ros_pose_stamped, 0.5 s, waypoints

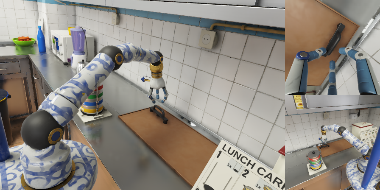R 695 198 126, 21 -3 -98, 97 -11 21, 40, tips 0 -28 147, 24 14 146, -25 14 147. Base. Camera -12 -524 600, 57 71 -41, 80 -59 10
pose: {position: {x: 0.6948, y: 0.1977, z: 0.1261}, orientation: {x: 0.742, y: 0.663, z: 0.069, w: 0.079}}
gripper: {position: 0.0401}
thumb: {thumb_x: 0.0000, thumb_y: -0.0279, thumb_z: 0.1470}
index: {index_x: 0.0243, index_y: 0.0140, index_z: 0.1462}
middle: {middle_x: -0.0246, middle_y: 0.0137, middle_z: 0.1466}
base: {forward: 0.0000, left: 0.0000, turn_left: 0.000}

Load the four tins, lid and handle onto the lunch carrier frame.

pose: {position: {x: 0.7185, y: 0.1952, z: 0.0696}, orientation: {x: 0.742, y: 0.662, z: 0.069, w: 0.079}}
gripper: {position: 0.0402}
thumb: {thumb_x: 0.0000, thumb_y: -0.0277, thumb_z: 0.1469}
index: {index_x: 0.0243, index_y: 0.0139, index_z: 0.1463}
middle: {middle_x: -0.0245, middle_y: 0.0136, middle_z: 0.1466}
base: {forward: -0.0001, left: 0.0000, turn_left: 0.000}
